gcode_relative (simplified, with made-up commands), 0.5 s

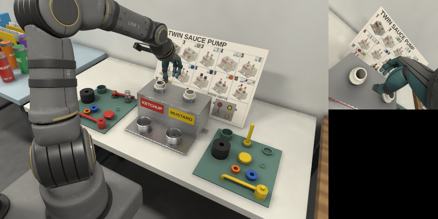R 549 26 181, 0 0 -100, 98 -17 0, 36, tips 13 15 105, 20 64 105, 6 64 105. Base. Camera -136 -322 616, 70 38 -60, 49 -87 2

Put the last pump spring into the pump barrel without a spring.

G91 G1 X2.3 Y114.0 Z-32.9 A0.3 B0.0 C-14.0 S36.7
